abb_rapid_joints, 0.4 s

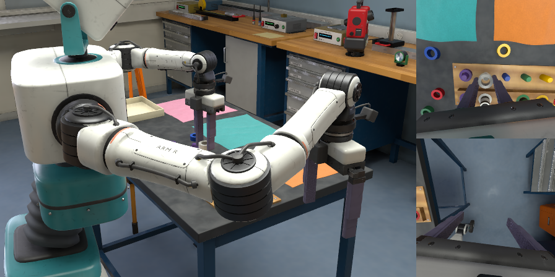R joints 86 58 -73 92 -92 104 -147, 485 -355 115, 0 0 -100, 0 -100 0, 128. L joints 81 52 -81 107 -94 94 76, 443 242 36, -1 0 -100, 37 -93 0, 40. Torso joints 351. Base. Camera -26 -1048 628, 32 86 -39, 93 -35 -2
T_ROB_R: MoveAbsJ [86.4,58.4,-73.1,91.5,-91.6,103.9,-147.3], vmax, fine, tool0;
T_ROB_R: g_MoveTo 128.0;
T_ROB_L: MoveAbsJ [80.9,52.3,-80.8,107.0,-94.4,93.5,75.7], vmax, fine, tool0;
T_ROB_L: g_MoveTo 40.5;
Set_torso [351.2];
Set_base [0.0,0.0,0.0];

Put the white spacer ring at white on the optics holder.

T_ROB_L: MoveAbsJ [79.9,52.1,-81.3,106.7,-95.4,92.5,75.5], vmax, fine, tool0;
T_ROB_L: g_MoveTo 34.7;
